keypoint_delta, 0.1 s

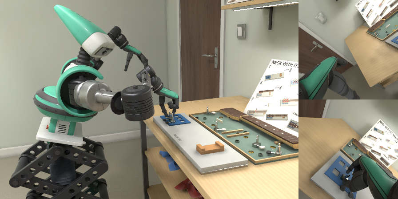R 76 375 1206, 3 100 1, 93 -3 37, 8, tips 15 31 124, 15 64 125, 7 44 71, -10 40 65, -21 39 58. L -82 209 1537, 0 100 0, -97 0 -26, 96, tips 15 12 123, 21 -106 124, 4 -106 125, -13 -107 122, -28 -104 102. Base. Camera 432, -1 25 97, 100 5 0

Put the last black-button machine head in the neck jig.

R503476496496501499505501502t500497500i500503500m500500502r500500500l500500500 L500500500 B500500500
